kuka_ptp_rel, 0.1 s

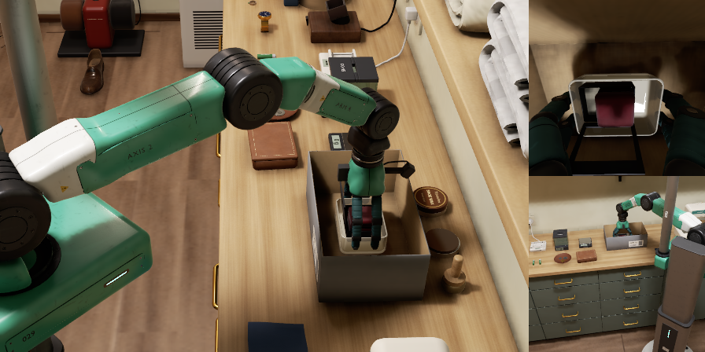R joints -75 76 49 0 55 120, 226 635 47, 0 0 -100, 71 -70 0, 116, tips 18 -66 147, 18 65 147, -18 65 147, -18 -66 147. Torso joints 950. Camera 884 -355 1082, -53 58 -62, 73 68 1

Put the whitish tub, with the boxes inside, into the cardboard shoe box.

PTP_REL {A1 -0.01, A2 0.15, A3 -0.11, A4 0.00, A5 -0.04, A6 0.02}
GRIP(100.8)
